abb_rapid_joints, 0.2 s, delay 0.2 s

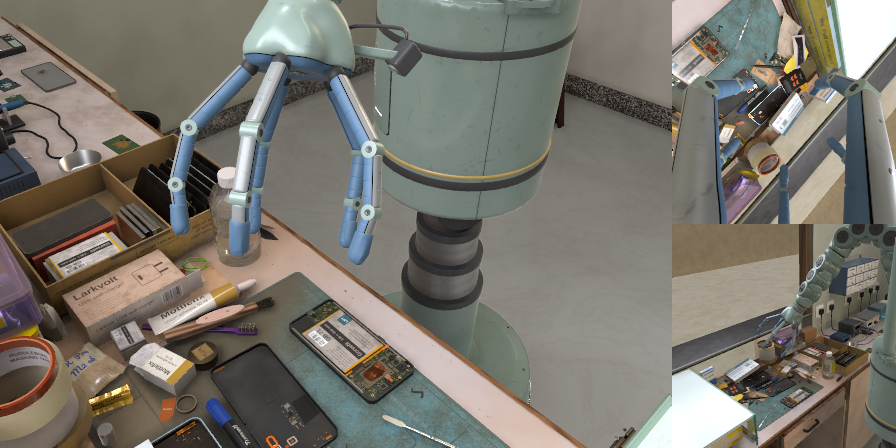R joints -60 9 9 31 42 -1 -29, 294 486 266, 18 54 -82, 79 42 45, 145, tips 0 -79 191, 75 -25 192, 46 64 192, -46 64 192, -75 -24 192. Torso joints 208. Camera 270 899 598, -5 -78 -62, -100 7 -1
MoveAbsJ [-59.7,8.6,8.9,30.9,41.9,-1.3,-29.2], vmax, fine, tool0;
g_MoveTo 145.3;
Set_thumb [0.0,-79.0,191.4];
Set_index [75.4,-24.5,191.7];
Set_middle [46.3,63.7,191.7];
Set_ring [-46.3,63.8,191.7];
Set_little [-74.9,-24.3,191.7];
Set_torso [207.8];

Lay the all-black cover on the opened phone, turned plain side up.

MoveAbsJ [-54.2,14.6,18.1,25.3,16.4,7.5,-56.7], vmax, fine, tool0;
g_MoveTo 145.8;
Set_thumb [0.0,-78.9,192.1];
Set_index [75.6,-25.0,191.6];
Set_middle [46.5,64.1,191.7];
Set_ring [-46.5,64.1,191.7];
Set_little [-75.1,-24.8,191.7];
